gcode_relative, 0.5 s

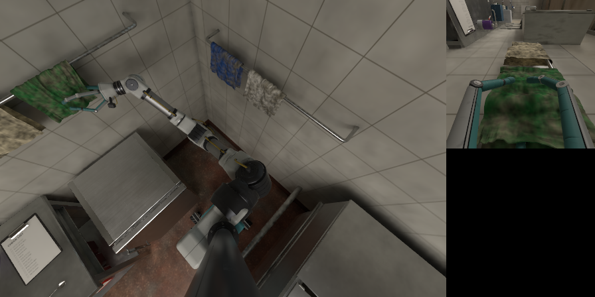R 808 98 535, 40 92 0, 46 -20 87, 31, tips 0 -21 200, 19 11 200, -19 11 200. Base. Camera 17 -46 1173, 25 -25 -93, -71 -70 0

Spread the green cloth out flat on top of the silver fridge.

G91 G1 X-1.1 Y53.0 Z-0.2 A0.1 B0.1 C0.7 S13.8
M100 (thumb) 0.0 9.3 0.0
M100 (index) -6.6 -4.3 0.0
M100 (middle) 6.6 -5.2 0.0
